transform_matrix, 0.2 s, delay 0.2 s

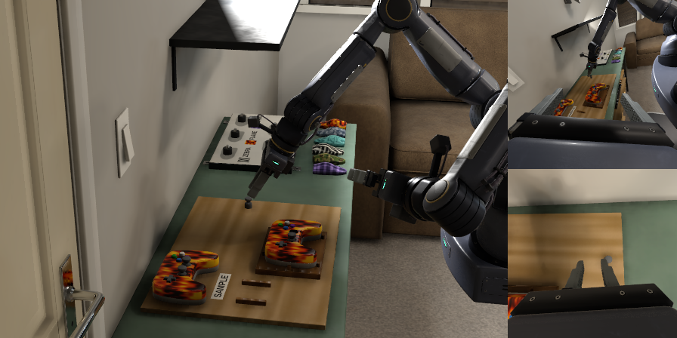R 616 -106 899, 50 4 -87, 8 -100 0, 31. L 323 346 1132, 44 -86 -26, -86 -31 -40, 110. Base. Camera 358 1631 1700, 13 -91 -39, -99 -15 1
right matrix: 0.864 0.085 0.496 0.616 0.074 -0.996 0.042 -0.106 0.497 0.000 -0.868 0.899; gripper: 0.031
left matrix: -0.259 -0.862 0.436 0.323 -0.402 -0.315 -0.860 0.346 0.879 -0.398 -0.265 1.132; gripper: 0.110
base: 0.000 0.000 0.000

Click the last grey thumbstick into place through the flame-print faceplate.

right matrix: 0.864 0.099 0.494 0.635 0.086 -0.995 0.049 -0.141 0.497 0.000 -0.868 0.888
left matrix: -0.259 -0.862 0.436 0.324 -0.403 -0.314 -0.860 0.346 0.878 -0.399 -0.266 1.132
